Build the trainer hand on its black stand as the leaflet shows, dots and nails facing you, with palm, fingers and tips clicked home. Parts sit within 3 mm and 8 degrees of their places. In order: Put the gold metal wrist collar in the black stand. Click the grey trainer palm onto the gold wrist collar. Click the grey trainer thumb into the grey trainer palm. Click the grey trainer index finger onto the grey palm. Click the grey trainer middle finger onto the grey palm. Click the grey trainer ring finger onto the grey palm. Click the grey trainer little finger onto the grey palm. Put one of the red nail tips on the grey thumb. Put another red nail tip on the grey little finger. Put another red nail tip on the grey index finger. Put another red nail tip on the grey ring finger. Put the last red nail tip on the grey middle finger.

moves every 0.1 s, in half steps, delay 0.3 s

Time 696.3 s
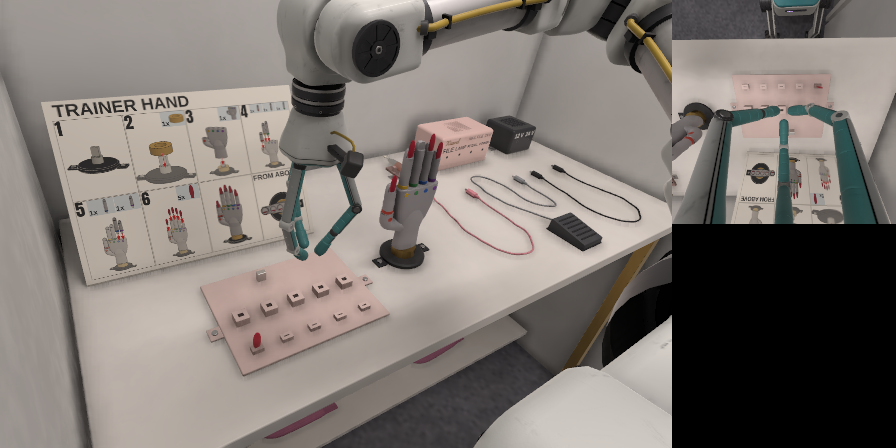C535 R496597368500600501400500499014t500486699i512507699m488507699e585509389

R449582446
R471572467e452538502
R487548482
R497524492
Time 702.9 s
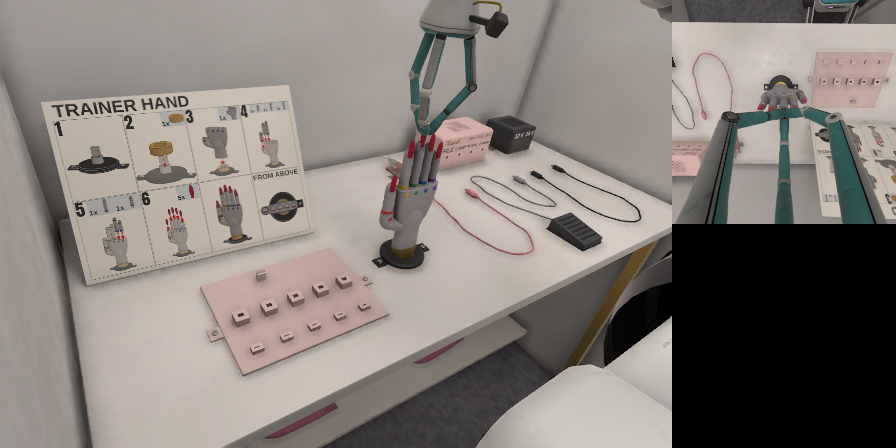C535 R542565416500600500400500497000t500495698i505503698m494504699e624513380

R502500499497510507500i480493491
R502502499
hold
R499504496500502503500
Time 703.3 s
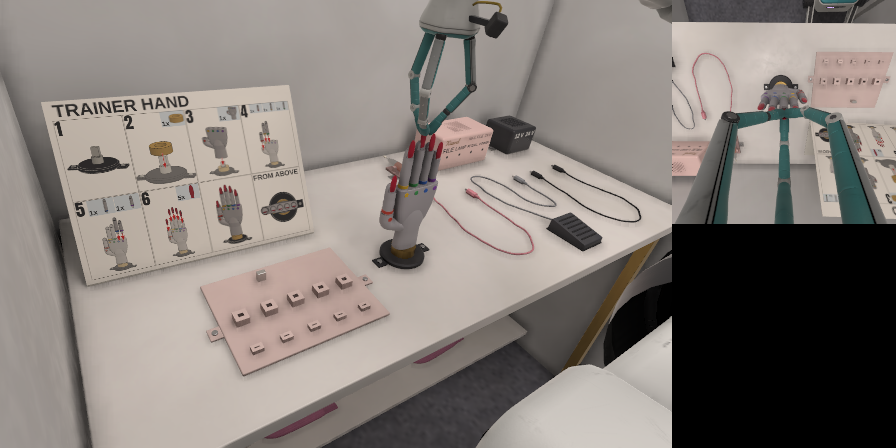C535 R542566416500600500400500498000t500495698i505503698m494504699e624513380

R499504496
R500506497
R499508498
R499512498
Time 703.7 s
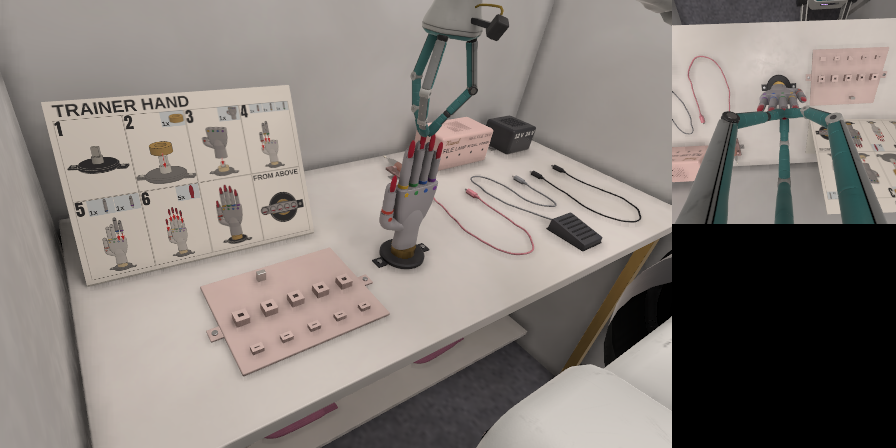C535 R542566416497600499400497502000t500495698i504503698m494504699e626514380

R499514498
R500518497
R499520498
R499518498
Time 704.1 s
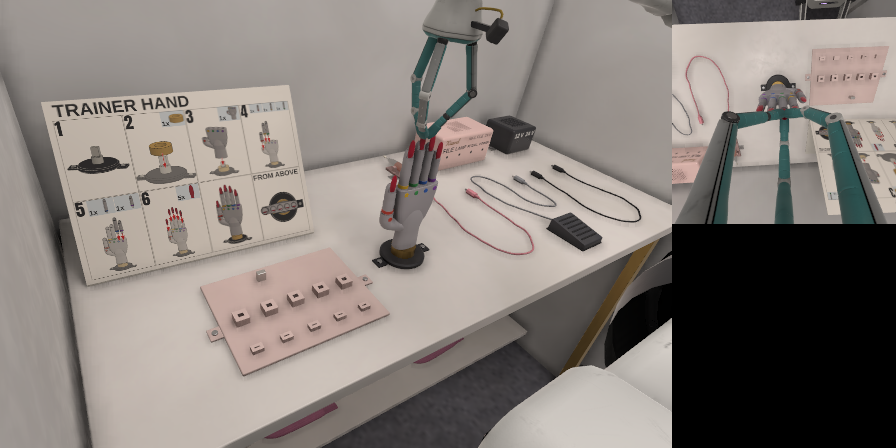C535 R542567416496600499400496502000t500495698i504503698m494504699e626515380

Rt500512496i480494492m523486488
R499504498
R500498497
hold
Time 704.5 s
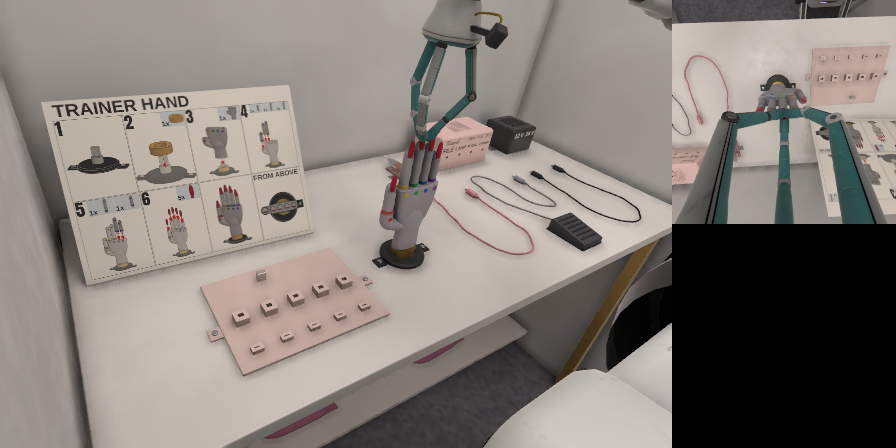C535 R542569416496600499400496502000t500495698i504503698m494504699e627516380

R500498497
hold
hold
hold
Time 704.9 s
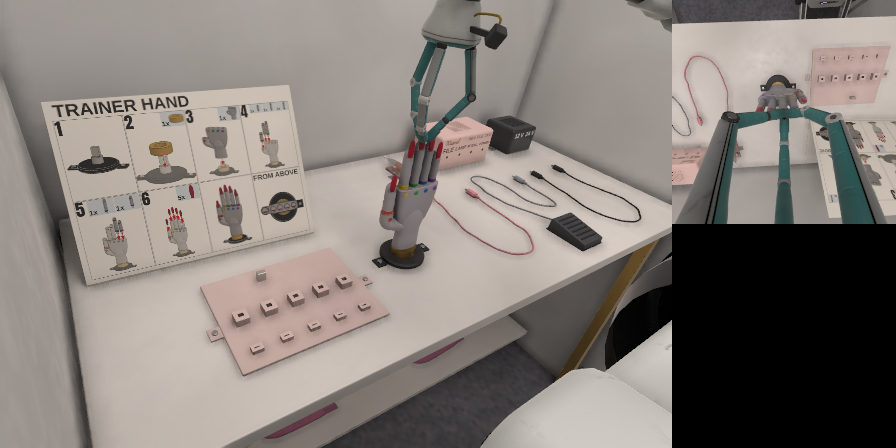C535 R542569416496600499400496502000t500495698i504503698m494504699e627516380

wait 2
Rt500506498i490497497m512493495
Rt500500499i500500501m500500501
R499498498t500499500i501500500m499500500
Rt500499500i501501499m499500499
Rt500498500i501501499m499501499
Rt500497500i502502500m498501500
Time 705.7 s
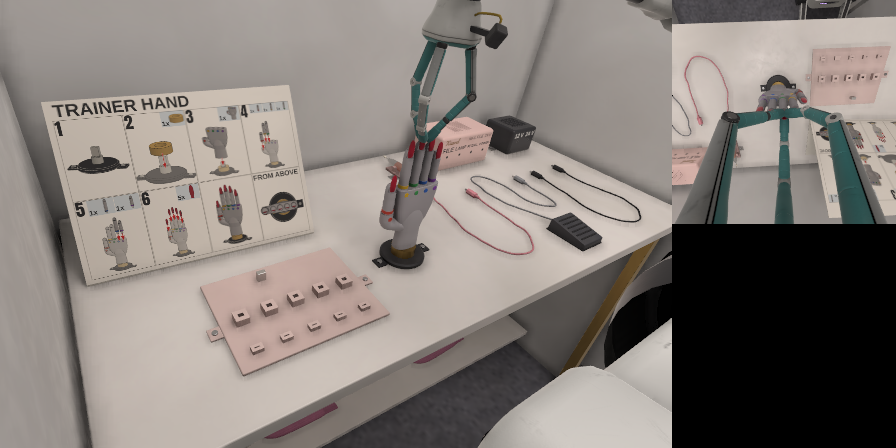C535 R542569416496600499400496502000t500494699i505503699m493505700e627516380

Rt500494500i505503500m496502500
Rt500495501i505504501
Ri503502501
hold
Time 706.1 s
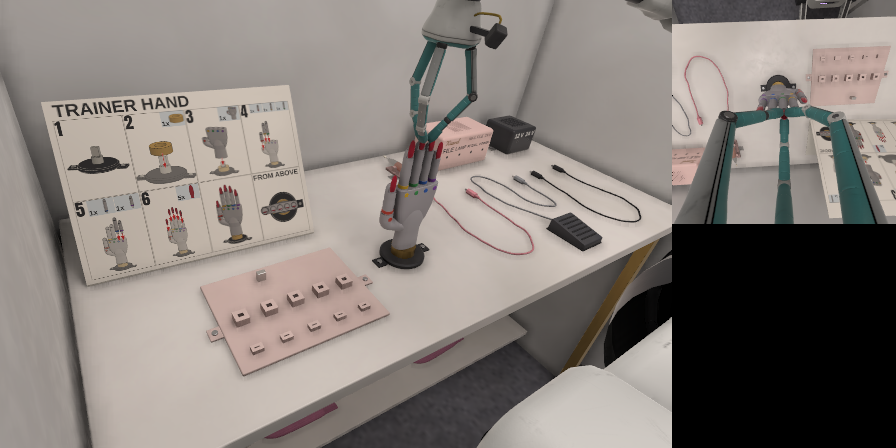C535 R542569416496600499400496502005t500492699i507504698m492506699e627516380

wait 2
R499480496e498488497
R500462497
R510440507502500499500
R525430521502498499500t500497500i502501500m497501500
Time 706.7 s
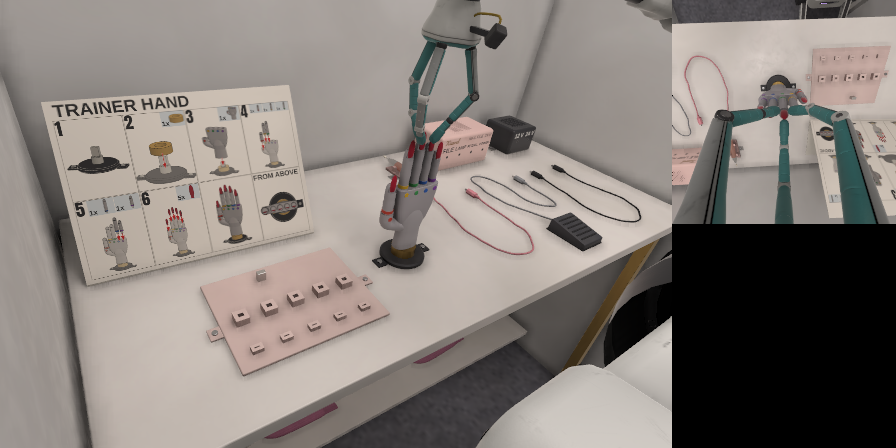C535 R542569416496600499400496502015t500487700i512507699m488507699e626516380

R546428543500496497500t500491500i507504500m492504500
R563430560502496496500t500486500i512506500m488506500
R573434571501496494500t500486500i513507500m488507500e499488496
R577438573501496494500e498484494
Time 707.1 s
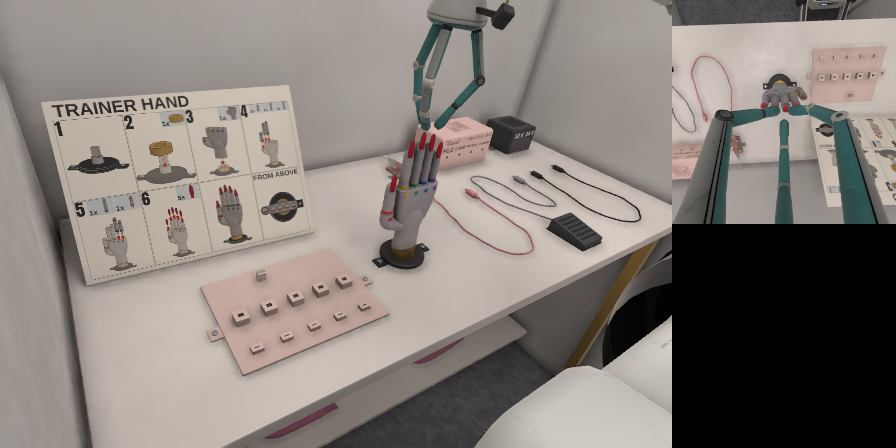C535 R543561417496600499400496502016t500486700i512508699m488507699e626512379

R570444563e494478495
R557454552502498496500e493474493
R538470532502498496500
R519482516
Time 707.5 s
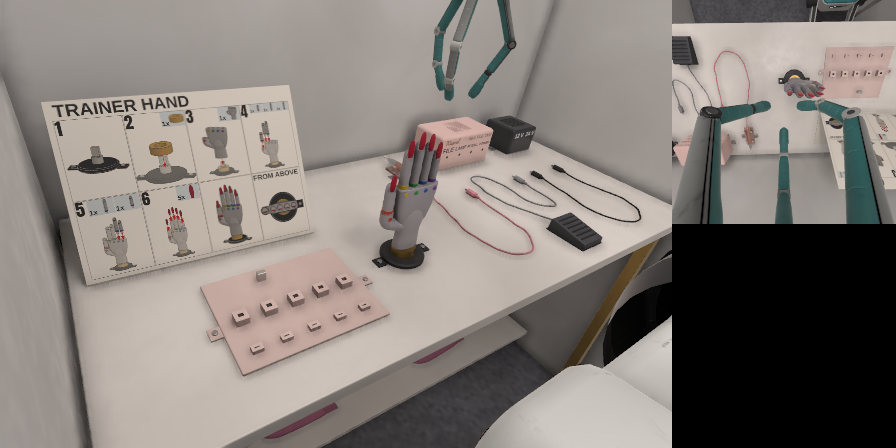C535 R554551428498600499400498499048t500469700i526515700m474515699e626510378

hold
hold
hold
hold
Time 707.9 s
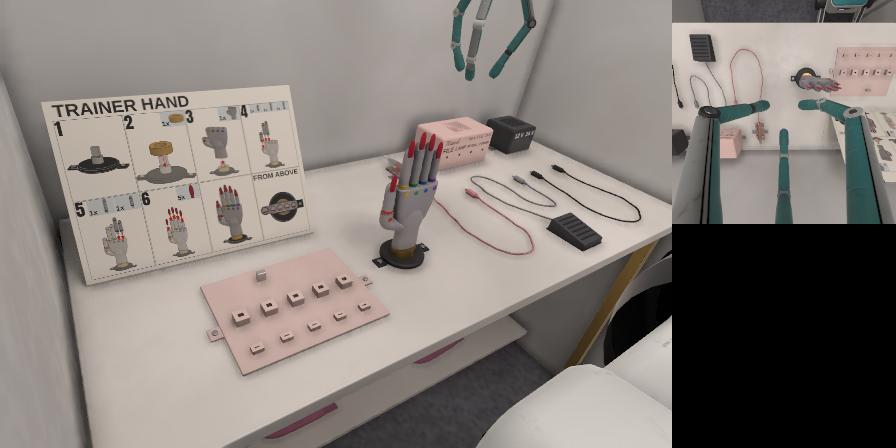C535 R562545435500600500400500498050t500468700i528516700m473516699e625507377

hold
hold
hold
hold
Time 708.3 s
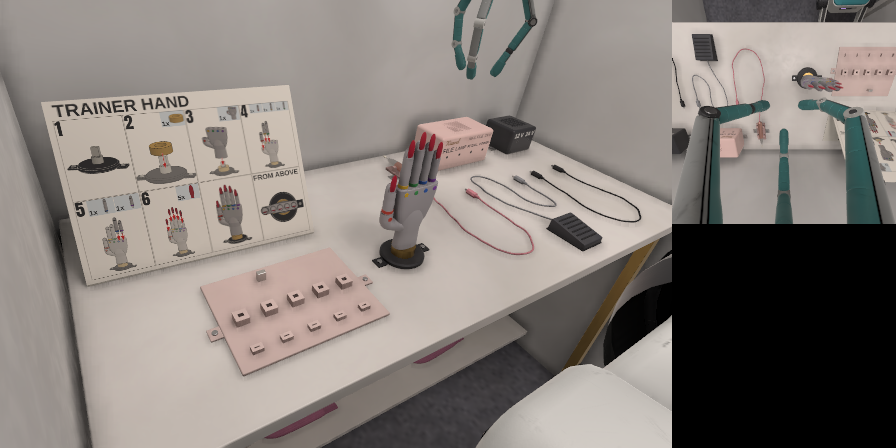C535 R562545436500600500400500498050t500468700i528516700m473516699e625506377

hold
hold
hold
hold
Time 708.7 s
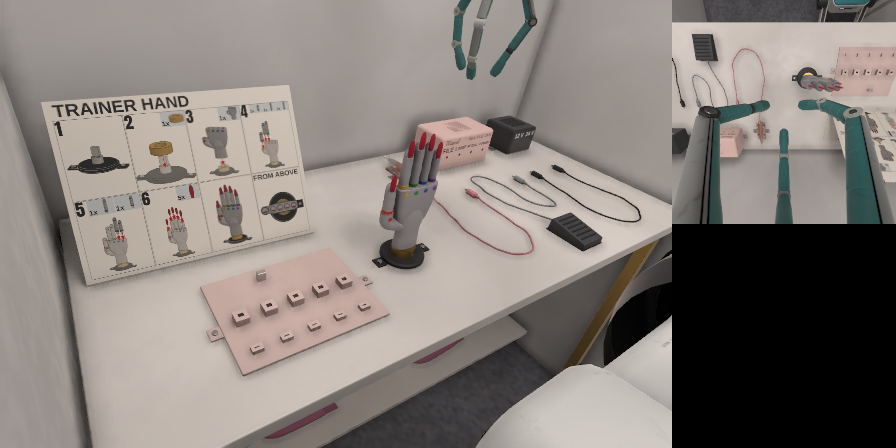C535 R562545436500600500400500498050t500468700i528516700m473516699e625506377

done
